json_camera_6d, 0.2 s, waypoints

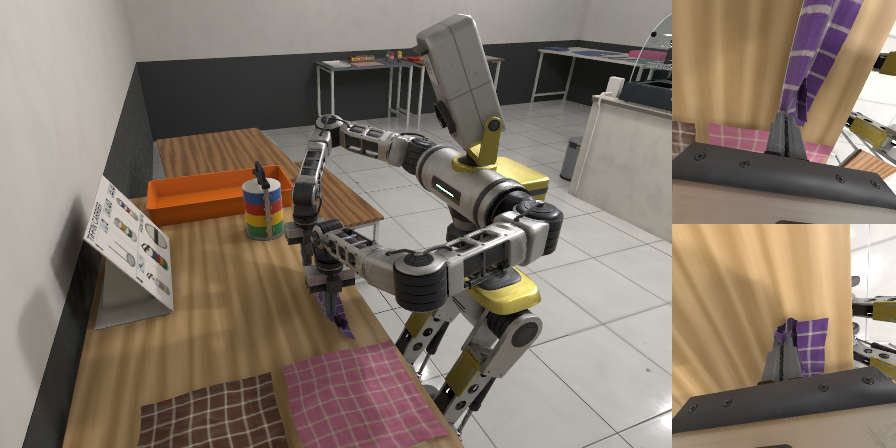R -84 104 1235, 0 88 48, 95 -14 27, 2. L -14 206 1048, 0 88 47, 95 -15 27, 2. Base. Camera 760, 0 -88 -48
{"right": {"position": [-0.084, 0.104, 1.235], "rotation": [-0.307, -0.456, 0.836, 0.952, -0.144, 0.271], "gripper": 0.002}, "left": {"position": [-0.014, 0.206, 1.048], "rotation": [-0.305, -0.451, 0.839, 0.952, -0.146, 0.267], "gripper": 0.002}, "base": [0.000, 0.000, 0.000]}

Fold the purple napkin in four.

{"right": {"position": [-0.073, 0.088, 1.230], "rotation": [-0.316, -0.454, 0.833, 0.949, -0.150, 0.278], "gripper": 0.002}, "left": {"position": [-0.004, 0.190, 1.043], "rotation": [-0.305, -0.449, 0.840, 0.952, -0.152, 0.265], "gripper": 0.001}, "base": [0.000, 0.000, 0.000]}
